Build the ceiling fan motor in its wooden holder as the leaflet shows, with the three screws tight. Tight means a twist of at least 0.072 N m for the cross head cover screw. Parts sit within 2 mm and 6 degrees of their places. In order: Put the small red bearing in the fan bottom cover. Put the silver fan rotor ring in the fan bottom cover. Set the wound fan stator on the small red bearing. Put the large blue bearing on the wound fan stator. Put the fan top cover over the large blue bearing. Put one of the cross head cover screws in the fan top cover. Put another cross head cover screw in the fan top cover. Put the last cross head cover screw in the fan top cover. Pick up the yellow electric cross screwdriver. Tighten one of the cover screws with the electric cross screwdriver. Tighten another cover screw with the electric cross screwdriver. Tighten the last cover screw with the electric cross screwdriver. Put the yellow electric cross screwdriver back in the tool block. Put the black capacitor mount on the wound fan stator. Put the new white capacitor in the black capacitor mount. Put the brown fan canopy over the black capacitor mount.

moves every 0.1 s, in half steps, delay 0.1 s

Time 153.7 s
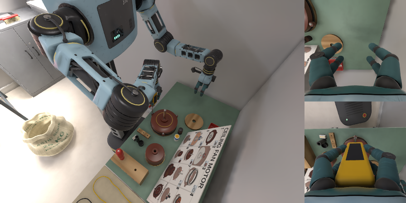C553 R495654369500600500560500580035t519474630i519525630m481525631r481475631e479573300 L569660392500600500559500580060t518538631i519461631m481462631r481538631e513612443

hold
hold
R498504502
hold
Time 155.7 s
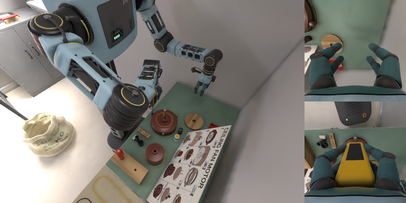C553 R495654369500600500561500580035t519474630i519525630m481525631r481475631e479573300 L569660392500600500559500580060t518538631i519461631m481462631r481538631e513612443

hold
R498504500
hold
hold
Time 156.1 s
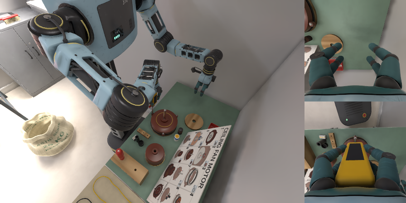C553 R495654369500600500561500580035t519474630i519525630m481525631r481475630e479573300 L569660392500600500559500580060t518538631i519461631m481462631r481538631e513612443

hold
R498504502500502498500
hold
hold
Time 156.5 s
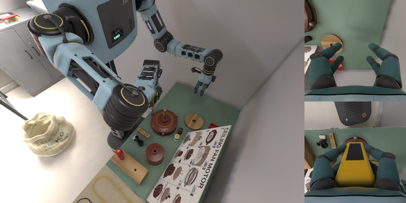C553 R495654369500600500561500579035t519474630i519525630m481525631r481475631e479573300 L569660392500600500559500580060t518538631i519461631m481462631r481538631e513612443

R498504500
hold
hold
hold
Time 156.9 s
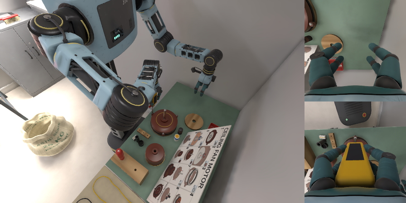C553 R495655369500600500561500579035t519474630i519525630m481525631r481475631e479573300 L569660392500600500559500580060t518538631i519461631m481462631r481538631e513612443

hold
hold
hold
hold
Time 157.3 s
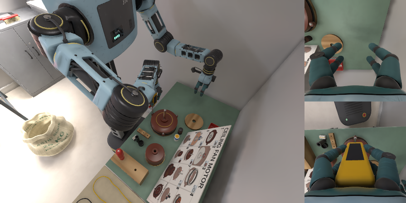C553 R495655369500600500561500579035t519474630i519525630m481525631r481475631e479573300 L569660392500600500559500580060t518538631i519461631m481462631r481538631e513612443

hold
hold
hold
hold
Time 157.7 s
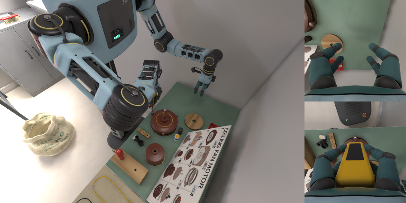C553 R495655369500600500561500579035t519474630i519525630m481525631r481475631e479573300 L569660392500600500559500580060t518538631i519461631m481462631r481538631e513612443

hold
R498504502
hold
hold
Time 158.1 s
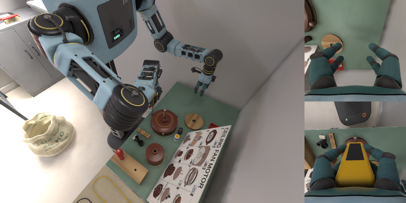C553 R495655369500600500561500579035t519474630i519525630m481525631r481475631e479573300 L569660392500600500559500580060t518538631i519461631m481462631r481538631e513612443

R498504500
hold
R498504500500502500500
hold
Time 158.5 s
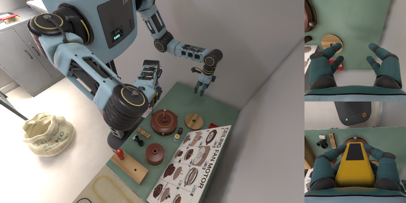C553 R495655369500600500561500579035t519474630i519525630m481525631r481475631e479574300 L569660392500600500559500580060t518538631i519461631m481462631r481538631e513612443

hold
hold
hold
hold
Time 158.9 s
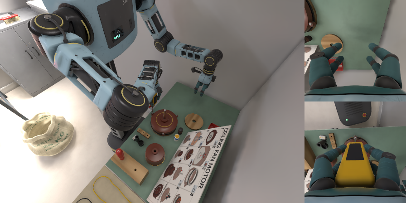C553 R495655369500600500562501579035t518474630i519525630m481525631r481475631e479574300 L569660392500600500559500580060t518538631i519461631m481462631r481538631e513612443

hold
R498504500
hold
hold
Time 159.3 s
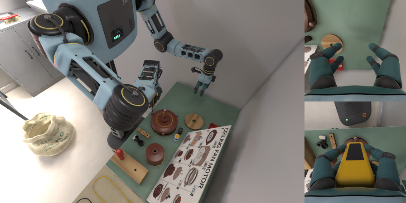C553 R495655369500600500562501579035t518474630i519525630m481525631r481475630e479574300 L569660392500600500559500580060t518538631i519461631m481462631r481538631e513612443

hold
R498498500500500500500
hold
hold
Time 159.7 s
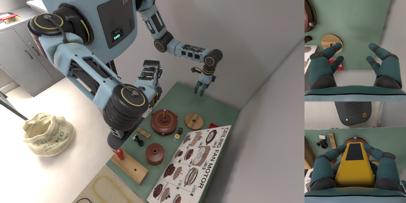C553 R495655369500600500561501579035t518474630i519525630m481525631r481476630e479574300 L569661392500600500559500580060t518538631i519461631m481462631r481538631e513612443

hold
hold
R498498500500498500500
R498496502500492500500
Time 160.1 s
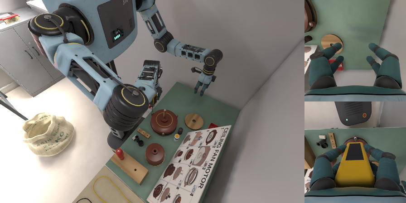C553 R495655369499600500560501580035t518474630i519525630m481525631r481475630e479574300 L569660392500600500559500580060t518538631i519461631m481462631r481538631e513612443

R498488502500492500500
R498476500
R502462492
R507456476
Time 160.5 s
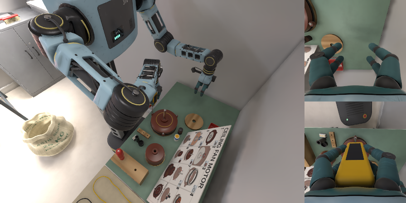C553 R495653369499600500557501582035t518474630i519525631m481525631r481475631e479573300 L569660392500600500559500580060t518538631i519461631m481462631r481538631e513612443

R521456446
R536460411500502498500
R545470387
R549484375500504500500
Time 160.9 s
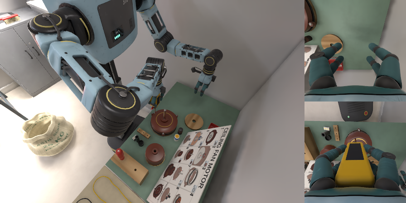C553 R500645358500600500557500582035t518474630i519525631m481525631r481475631e475567293 L569661392500600500559500580060t518538631i519461631m481462631r481538631e513612443

R549506377e445472455
R546524391498504498500e459486471
R530534423
R517536458
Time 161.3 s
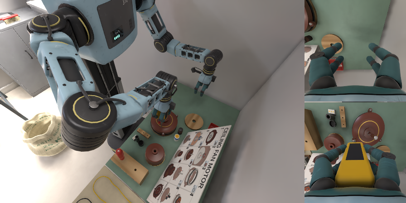C553 R509647337500600500559500581035t518474630i519525631m481525631r481475631e464561284 L569660392500600500559500580060t518538631i519461631m481462631r481538631e513612443

R506524484
R500510496500500500500
hold
R498498502
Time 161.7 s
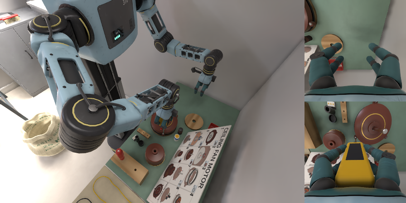C553 R510652333500600500559500581035t518474630i519525631m481525631r481475631e463563283 L569660392500600500559500580060t518538631i519461631m481462631r481538631e513612443

R498498502
hold
hold
hold
R498496504
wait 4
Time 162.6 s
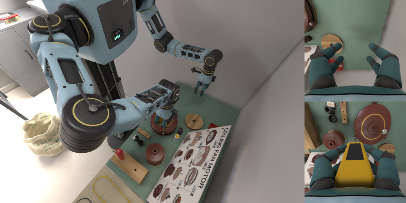C553 R510652334500600500559500580035t518474630i519525631m481525631r481475631e463563283 L569660392500600500559500580060t518538631i519461631m481462631r481538631e513612443

R498502502
R498504502
R498508502
R498506500
R498506500
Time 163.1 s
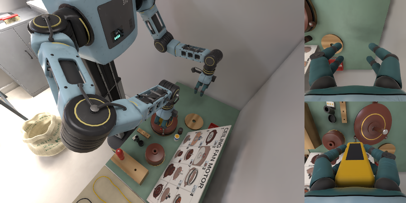C553 R510653334500600500559500580035t518474630i519525631m481525631r481475631e463564284 L569660392500600500559500580060t518538631i519461631m481462631r481538631e513612443

R498506502
hold
hold
hold
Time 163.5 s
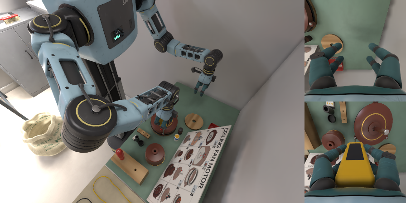C553 R510654334500600500559500580035t518474630i519525630m481525631r481475631e463564284 L569660392500600500559500580060t518538631i519461631m481462631r481538631e513612443

hold
R498502500
hold
R498504500
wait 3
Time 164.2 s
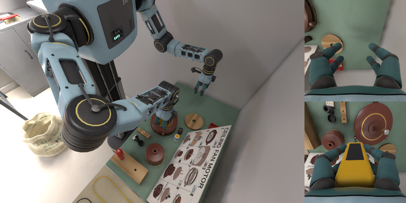C553 R510654334500600500559500581035t518474630i519525630m481525631r481475630e463564284 L569660392500600500559500580060t518538631i519461631m481462631r481538631e513612443

hold
R498504502
hold
hold
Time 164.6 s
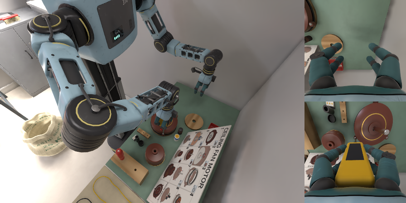C553 R510654334500600500559500581035t518474630i519525630m481525631r481475630e463564284 L569660392500600500559500580060t518538631i519461631m481462631r481538631e513612443

hold
R498504500500502500500
hold
hold
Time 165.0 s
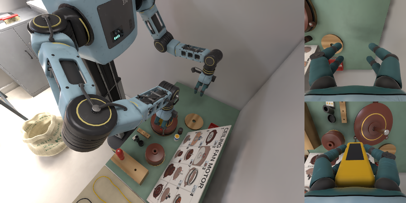C553 R510654334500600500560500580035t518474630i519525630m481525631r481475630e464565284 L569660392500600500559500580060t518538631i519461631m481462631r481538631e513612443

hold
hold
hold
R498504500
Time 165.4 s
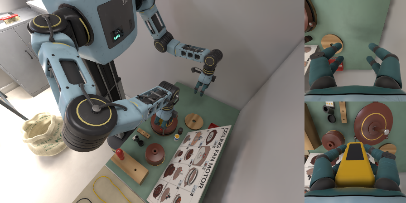C553 R510654334500600500560500580035t518474630i519525630m481525631r481475630e464565284 L569660392500600500559500580060t518538631i519461631m481462631r481538631e513612443

hold
hold
hold
R498506500
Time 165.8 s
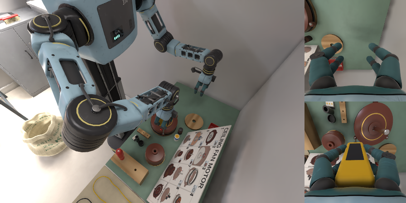C553 R510654334500600500560500580035t518474630i519525630m481525631r481475630e464565284 L569660392500600500559500580060t518538631i519461631m481462631r481538631e513612443

hold
R498504500
hold
hold
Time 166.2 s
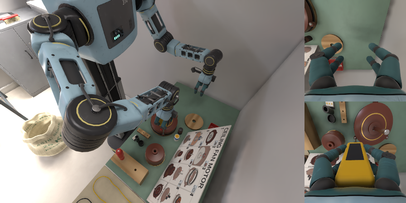C553 R510654334500600500560500580035t518474630i519525630m481525631r481475630e464565284 L569660392500600500559500580060t518538631i519461631m481462631r481538631e513612443

R498504500500502500500
hold
hold
hold
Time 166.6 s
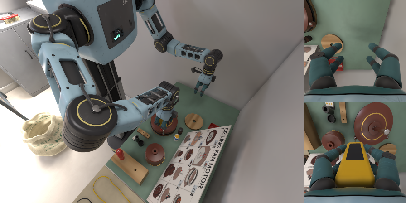C553 R510654334500600500560500580035t518474630i519525630m481525631r481475630e464565284 L569660392500600500559500580060t518538631i519461631m481462631r481538631e513612443

hold
hold
hold
hold
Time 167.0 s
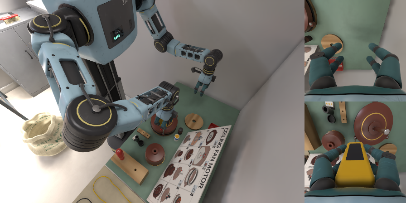C553 R510654334500600500561500580035t518474630i519525630m481525631r481475630e464565284 L569660392500600500559500580060t518538631i519461631m481462631r481538631e513612443

R498504500
hold
hold
hold
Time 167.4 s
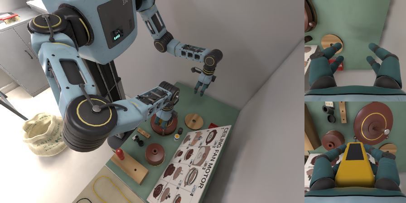C553 R510655334500600500561500580035t518474630i519525630m481525631r481475630e464565284 L569660392500600500559500580060t518538631i519461631m481462631r481538631e513612443

hold
hold
R498504502
hold
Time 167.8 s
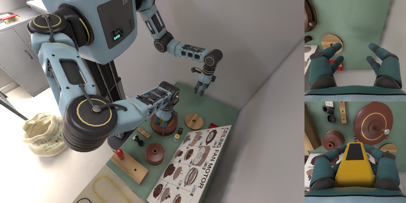C553 R510655334500600500561500580035t518474630i519525630m481525631r481475630e464565284 L569660392500600500559500580060t518538631i519461631m481462631r481538631e513612443

hold
R498504500500502500500
hold
hold
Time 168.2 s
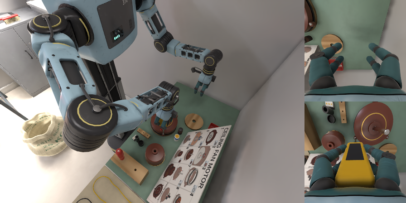C553 R510655334500600500561500579035t518474630i519525630m481525631r481475630e464565284 L569660392500600500559500580060t518538631i519461631m481462631r481538631e513612443

hold
Rt500526491i499460479m499460478r499540478
hold
R498504500
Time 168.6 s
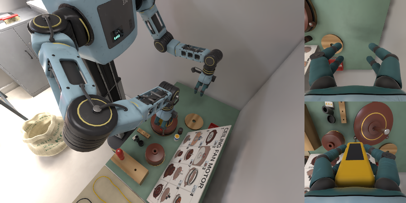C553 R510655334500600500561500579035t518474630i519525630m481525631r481475630e464565284 L569660392500600500559500580060t518538631i519461631m481462631r481538631e513612443

hold
hold
hold
hold
